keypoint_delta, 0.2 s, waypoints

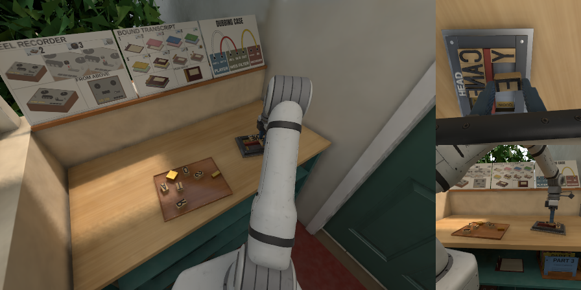R 235 621 713, -1 100 0, 28 1 -96, 41. Base. Camera 695, 0 68 73, 100 0 0

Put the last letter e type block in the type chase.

R510504507507499497495499507 B500500500
